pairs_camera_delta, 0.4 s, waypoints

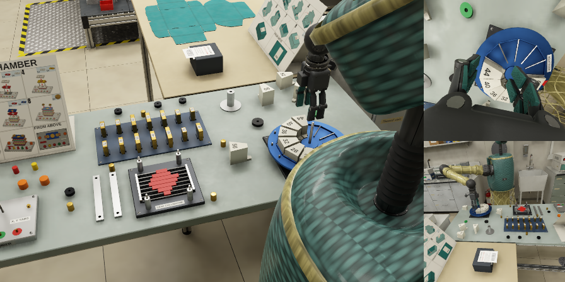R 299 -101 1317, 2 76 65, 28 62 -74, 66. Base. Camera 899, -1 -77 -64

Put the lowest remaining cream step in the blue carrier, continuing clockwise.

position x=+57 y=-4 z=-24 rotation rx=-1.1 ry=-17.9 rz=-14.9 grip=+1 | base forward=+0 left=+0 turn_left=+0.0
